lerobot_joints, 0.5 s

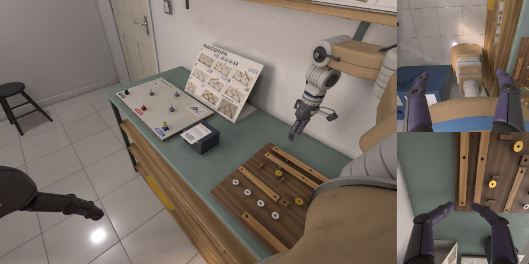R joints 102 83 -112 62 -81 6 -22, 254 -677 141, 0 0 -100, -2 100 0, 33, tips 0 -25 146, 0 25 147. L joints 127 2 -89 104 -82 36 -74, 282 49 351, -1 0 -100, 0 -100 0, 126, tips 0 75 146, 0 -74 147. Torso joints 581. Base. Head -40 42. Camera 80 -57 637, 57 -48 -67, -64 -77 0
{"right_j1.pos": 102.2, "right_j2.pos": 83.4, "right_j3.pos": -112.4, "right_j4.pos": 62.2, "right_j5.pos": -81.0, "right_j6.pos": 5.8, "right_j7.pos": -22.4, "right_grip.pos": 26, "right_thumb_x.pos": 0.0, "right_thumb_y.pos": -25.4, "right_thumb_z.pos": 146.1, "right_index_x.pos": 0.0, "right_index_y.pos": 24.6, "right_index_z.pos": 146.8, "left_j1.pos": 127.3, "left_j2.pos": 1.9, "left_j3.pos": -88.9, "left_j4.pos": 104.4, "left_j5.pos": -81.7, "left_j6.pos": 36.5, "left_j7.pos": -74.3, "left_grip.pos": 100, "left_thumb_x.pos": 0.0, "left_thumb_y.pos": 74.5, "left_thumb_z.pos": 146.0, "left_index_x.pos": 0.0, "left_index_y.pos": -74.0, "left_index_z.pos": 146.6, "t1.pos": 581.0, "forward.pos": 0.0, "left.pos": 0.0, "turn_left.pos": 0.0, "pan.pos": -40.1, "tilt.pos": 42.1}

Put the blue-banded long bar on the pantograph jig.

{"right_j1.pos": 102.0, "right_j2.pos": 82.9, "right_j3.pos": -112.5, "right_j4.pos": 61.7, "right_j5.pos": -80.9, "right_j6.pos": 6.0, "right_j7.pos": -22.3, "right_grip.pos": 27, "right_thumb_x.pos": 0.0, "right_thumb_y.pos": -26.0, "right_thumb_z.pos": 146.6, "right_index_x.pos": 0.0, "right_index_y.pos": 24.9, "right_index_z.pos": 146.9, "left_j1.pos": 127.2, "left_j2.pos": 1.9, "left_j3.pos": -89.3, "left_j4.pos": 103.9, "left_j5.pos": -81.7, "left_j6.pos": 36.5, "left_j7.pos": -74.9, "left_grip.pos": 100, "left_thumb_x.pos": 0.0, "left_thumb_y.pos": 74.6, "left_thumb_z.pos": 146.0, "left_index_x.pos": 0.0, "left_index_y.pos": -74.0, "left_index_z.pos": 146.6, "t1.pos": 581.0, "forward.pos": -93.3, "left.pos": 0.2, "turn_left.pos": 0.0, "pan.pos": -40.0, "tilt.pos": 42.1}
